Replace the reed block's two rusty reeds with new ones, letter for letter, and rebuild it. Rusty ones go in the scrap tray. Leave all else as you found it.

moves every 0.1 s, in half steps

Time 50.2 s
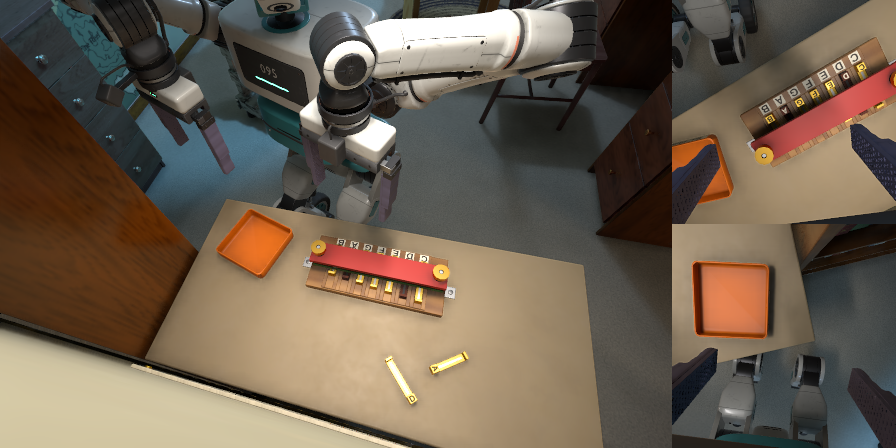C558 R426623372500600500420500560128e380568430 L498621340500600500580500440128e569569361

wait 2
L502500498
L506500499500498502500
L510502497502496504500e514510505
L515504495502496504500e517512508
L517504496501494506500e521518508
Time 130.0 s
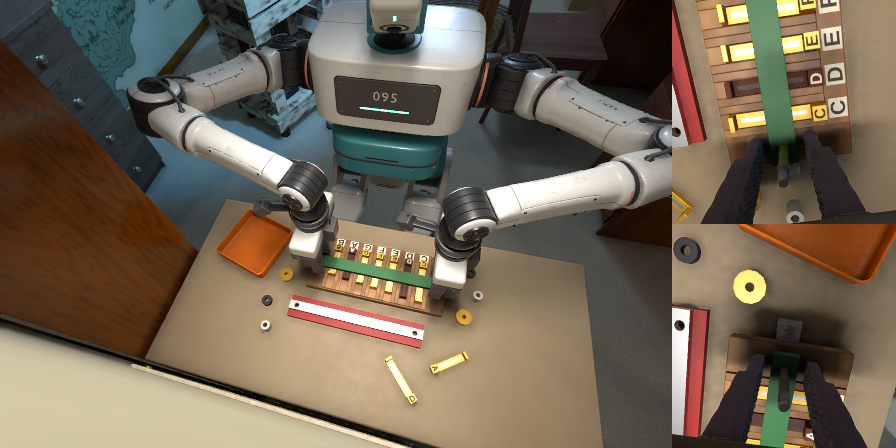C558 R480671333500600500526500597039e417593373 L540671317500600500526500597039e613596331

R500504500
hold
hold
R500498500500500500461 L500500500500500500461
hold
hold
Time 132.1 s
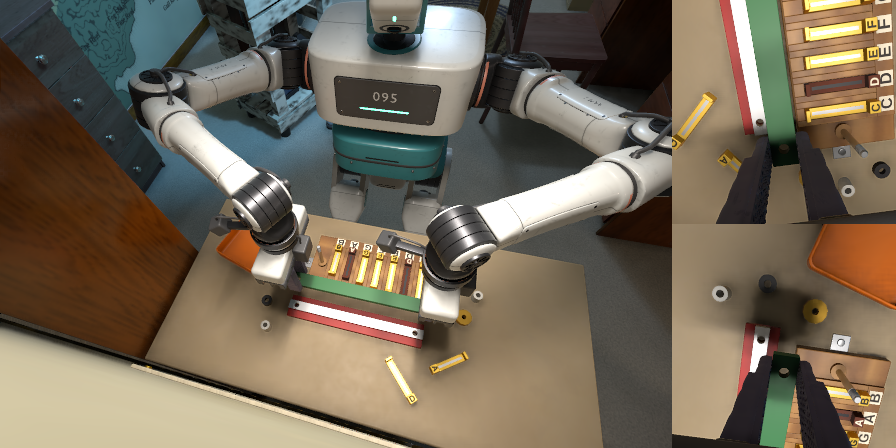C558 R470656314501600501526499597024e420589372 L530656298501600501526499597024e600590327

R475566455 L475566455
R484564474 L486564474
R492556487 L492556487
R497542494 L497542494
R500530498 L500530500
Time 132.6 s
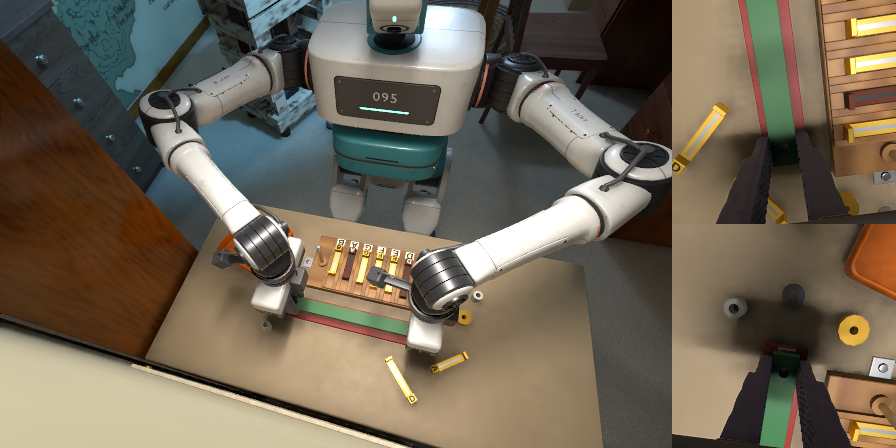C558 R467670309501600500526500597024e421597369 L527670293500600500526500597024e594597324

R500516502 L500516502
hold
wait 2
R500500500500502500510 L500500500500500500510
R500500500500502500509 L500500500500502500509
hold
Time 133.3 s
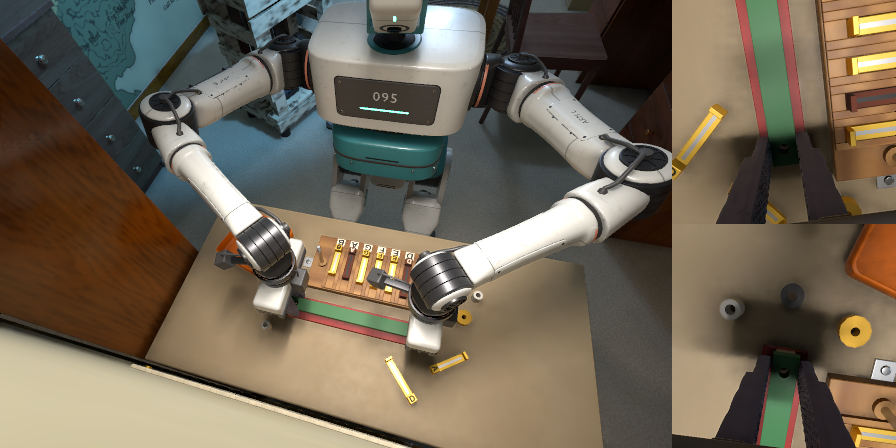C558 R467672309500600500526500597035e421598369 L527672293500600500527500596024e595598324

hold
R500500500
hold
R500490500 L500490500
R500474500 L500474500
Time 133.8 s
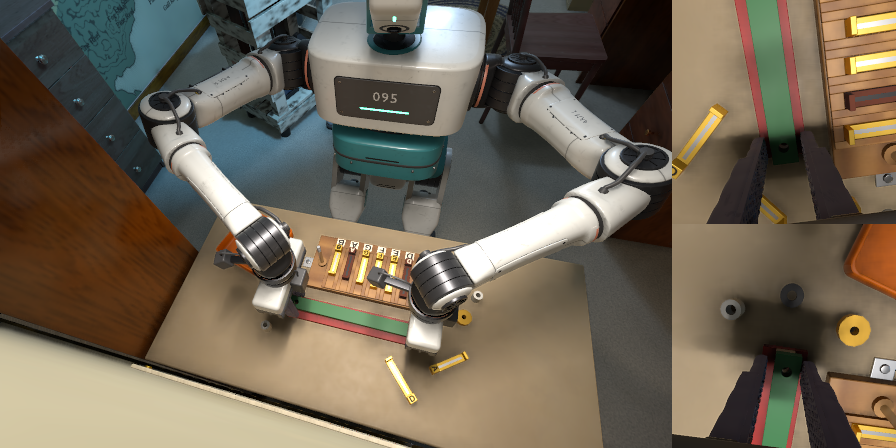C558 R467671309500600500526500596033e421598369 L527671293500600500527500596033e595598324

R509464503500490500500 L513458494500492500500
R526466508500476500500 L538452486500482500500
R543472514500466500500 L561456478500476500500
R553480516500462502500 L575462474500474500500e551482518
R560486519500462500500 L583470471500474500500e551488518
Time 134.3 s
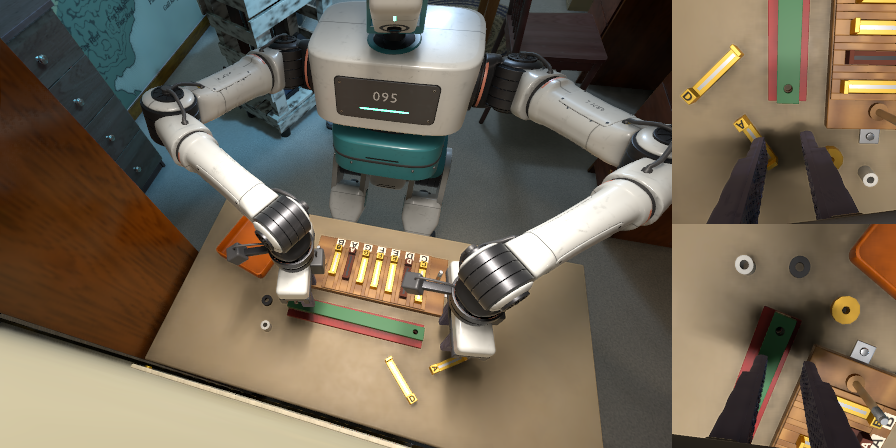C558 R477663312500600500500500600033e424594367 L541659288500600500508500600033e603593327

R562490521500464500500 L588478468500474500500e552494520
R560492519502464500500 L588482468500474500500
R562494519502462500500 L586486469500474500500
R562496521500464500500 L583494471500474498500
R562498521500464500500 L571502475500474498500
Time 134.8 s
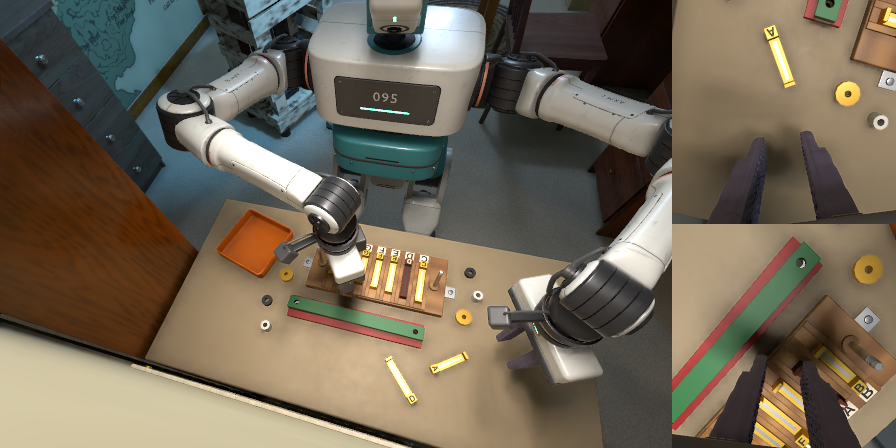C558 R494661318499600500466500594033e433593363 L564656280500600500483500599033e616594333

R562498519500462498500e534492487 L552508480500474500500
R562498521500462498500e536494486 L531514489500474500500
R560500521500464500500 L516514496500480498500
R560502519500464500500 L506506497500490498500
R560504519500464500500
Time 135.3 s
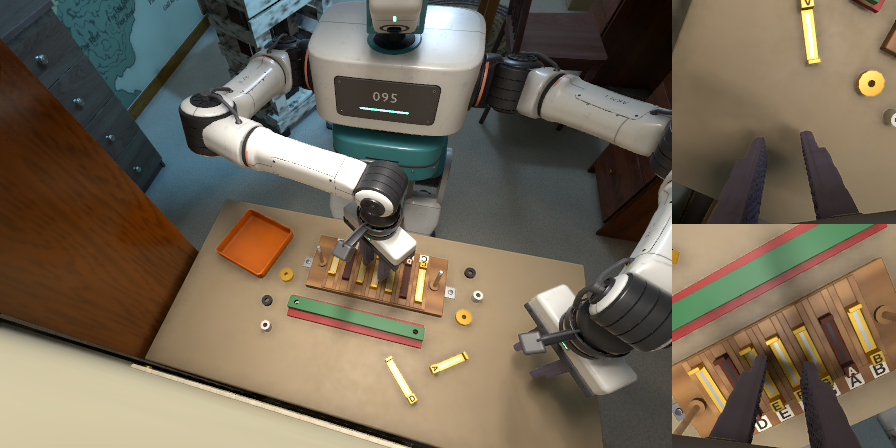C558 R511661323500600500435500576033e443592359 L571658277500600500466500594033e620595334

R562504521500464500500
R558506519500464500500 L498500500
R551508516500462500500
R542510512500462498500
R534512509500464498500
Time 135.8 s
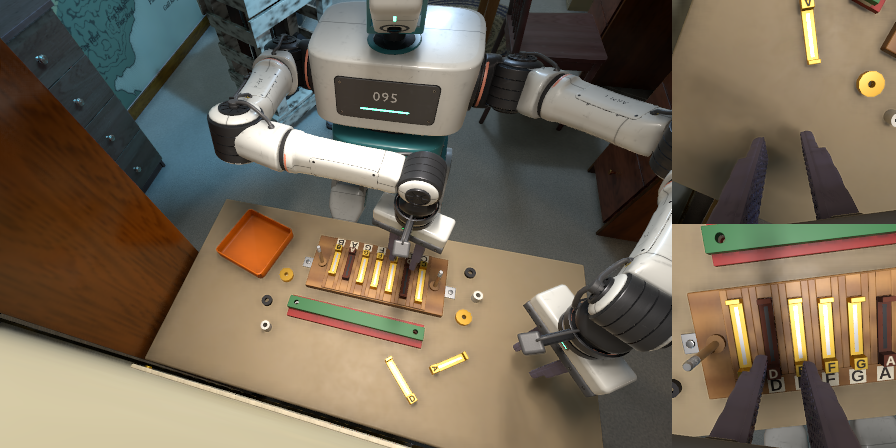C558 R525663328500600500412500548033e454594356 L570658277500600500466500594033e620595334

R523512507500464500500
R513512506500464500500
R507510503500472500500
hold
hold
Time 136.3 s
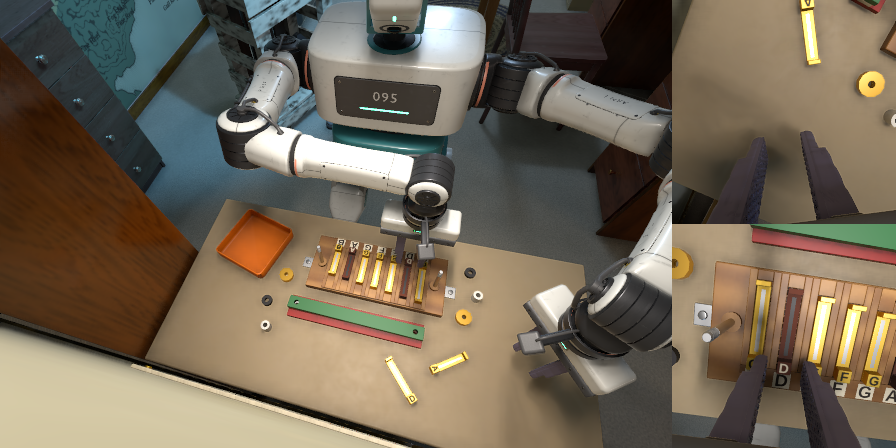C558 R528666329500600500404500526033e457597355 L570658277500600500467500594033e619595334

R498500498500500500500
hold
R500500500
R500500500500500500487
hold
R500500500
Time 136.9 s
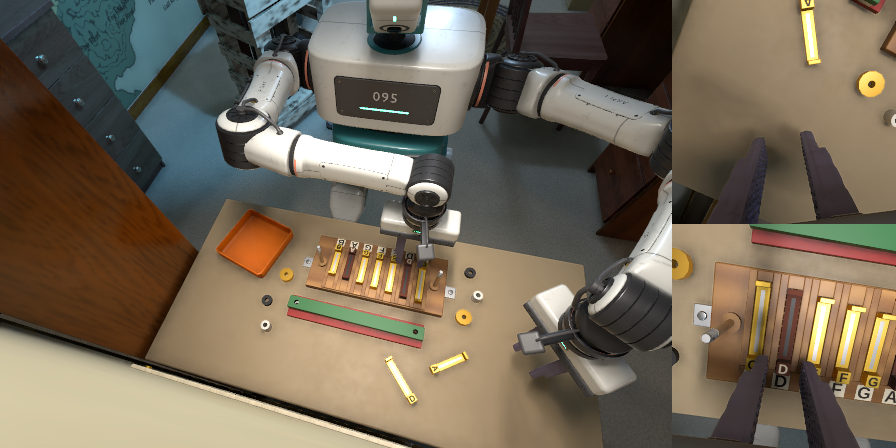C558 R527666329500600500403500526021e457597355 L570658277500600500467500594033e620595334

hold
R500502500
R500506500
R500514500
R500522500
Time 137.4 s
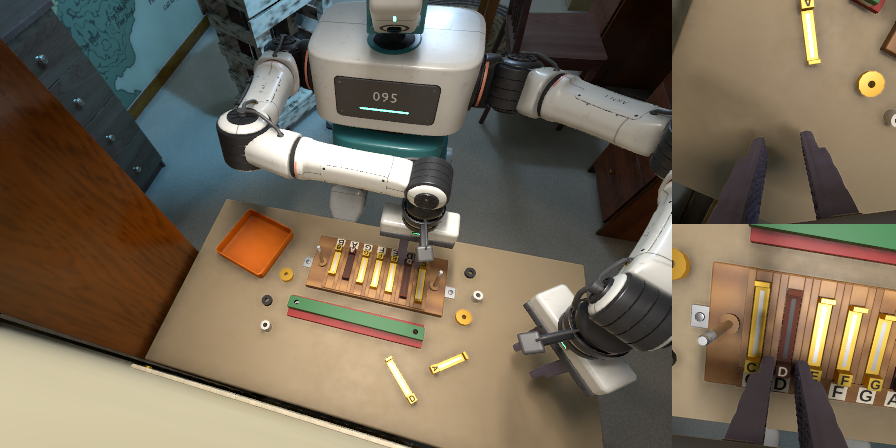C558 R527668329500600500403500526020e457598355 L570658277500600500467500594033e620595334

R500522500
R500516500
R500510500
hold
hold
hold
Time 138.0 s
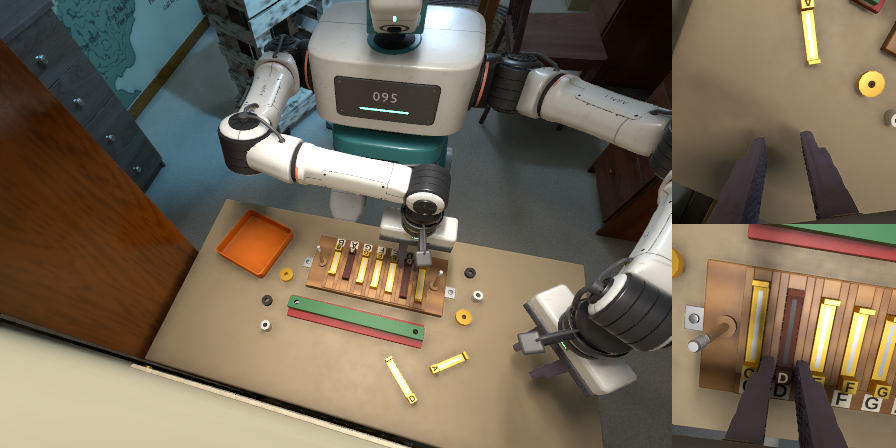C558 R527671329500600500403500526020e457600355 L570658277500600500467500594033e620595334

R500500500502500500480
hold
hold
hold
hold
hold
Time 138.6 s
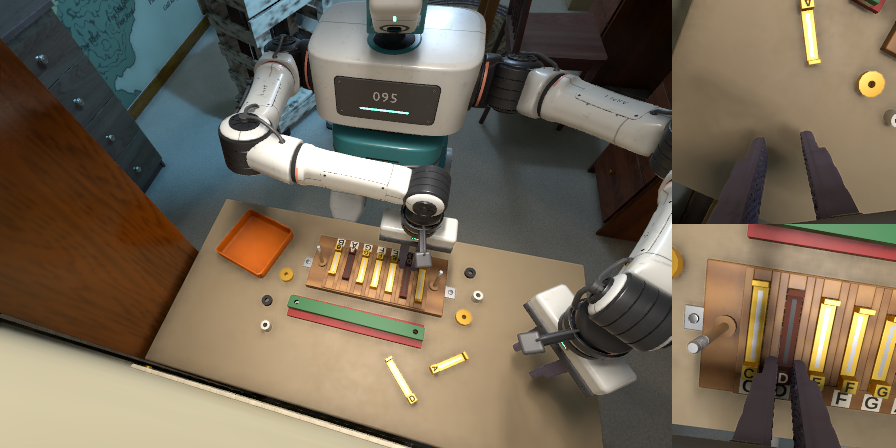C558 R527671329500600501403500526014e457600354 L570658277500600500467500594033e620595334

R500488500
R500466500
R490442502500502500500
R475424508500506500500
R452426515500506500500
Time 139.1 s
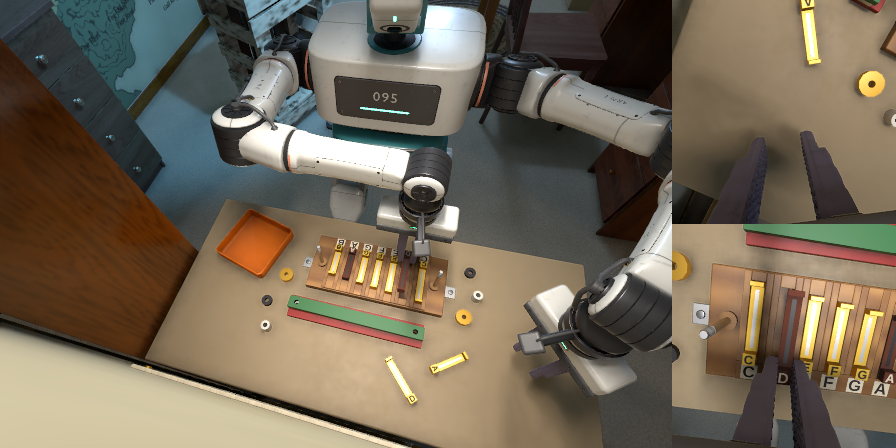C558 R525660330500600500404500528014e455594356 L570658277500600500467500594033e620595334

R431440525500506500500e433464524
R415454529500508500500e418472531
R410468530500508500500e412482536
R406478533502508502500
R404486533502506502500
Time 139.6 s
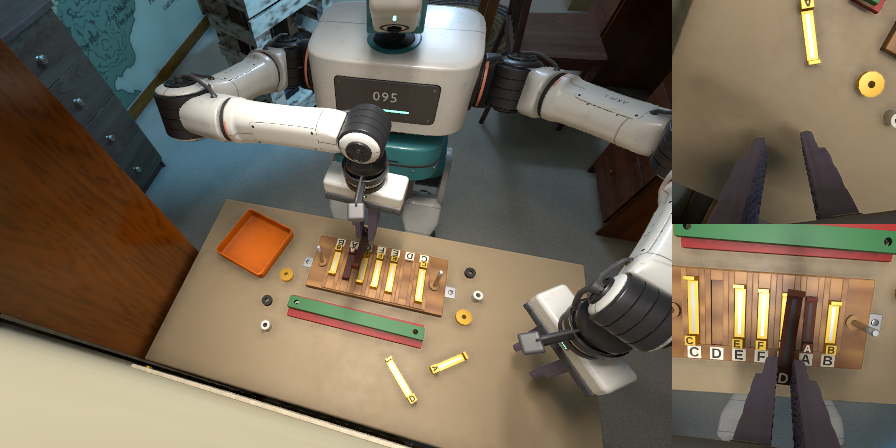C558 R502648337501600500406501535014e432588365 L570658277500600500467500594033e620595334

R402492533502506502500
R402498533500508502500
R404504533500508500500
R404508533502506500500e425516568
R404512533502506502500e432516571
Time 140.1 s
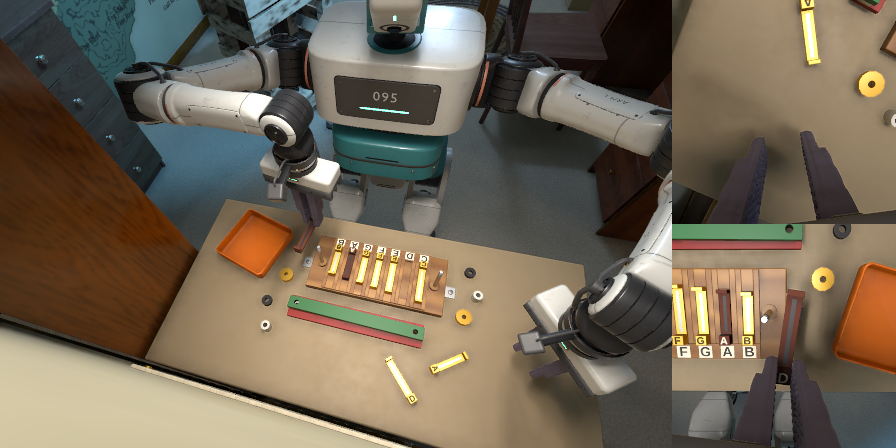C558 R475648346501600500409501541014e409592381 L570658277500600500467500594033e620595334

R406516533500508502500e437524574
R406526533500508502500e441530578
R408534530500508502500e449534579
R417540527502506502500e457534575
R427550523502506500500
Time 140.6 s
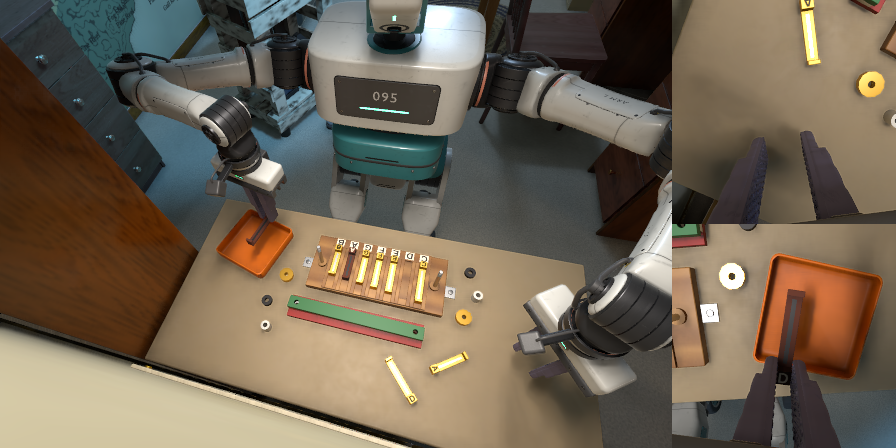C558 R450656355501600500412500547014e394600403 L570658277500600500467500594033e620595334

R444556519500508500500
R464560514500508502500
R483554507
R494546501500502502500
R498534498
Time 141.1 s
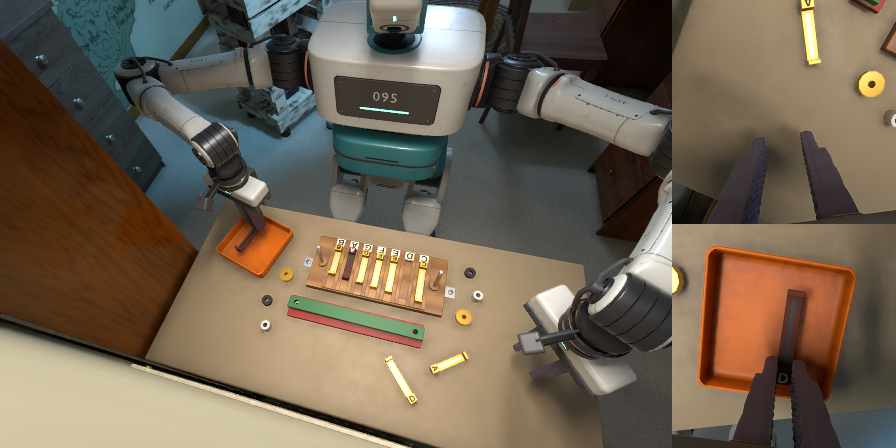C558 R441671358500600501414500551014e390608412 L570658277500600500467500594033e620595334

R500524500
R502514500
hold
hold
R500502500498500498510 L500500500500500500495
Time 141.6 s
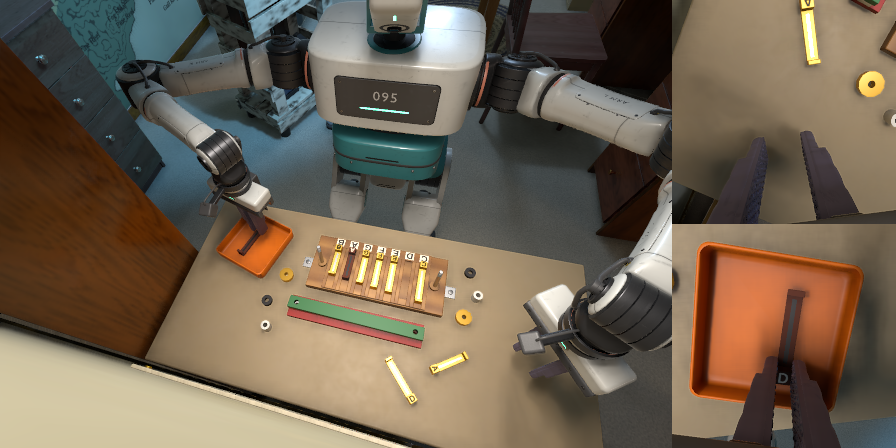C558 R441674358500600500414500551014e390609412 L570658277500600500467500594033e620595334

R500502500498500500507
R500502500500500500500
hold
hold
hold
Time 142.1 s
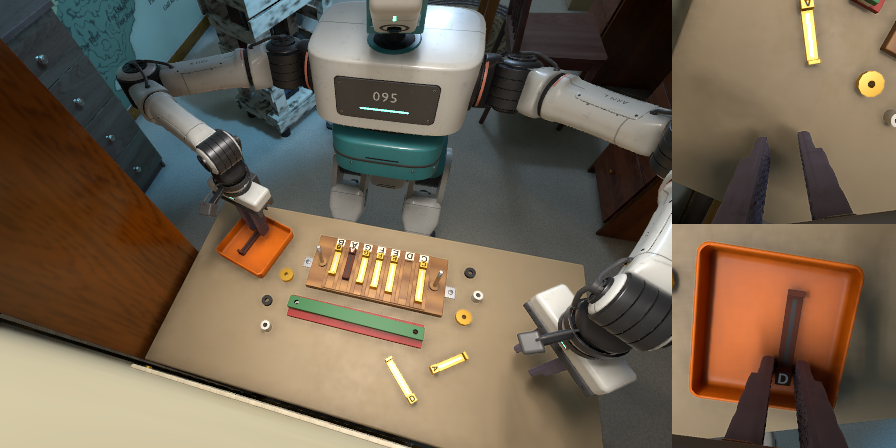C558 R441675358500600500414500551021e390609413 L570658277500600500467500594028e620595334

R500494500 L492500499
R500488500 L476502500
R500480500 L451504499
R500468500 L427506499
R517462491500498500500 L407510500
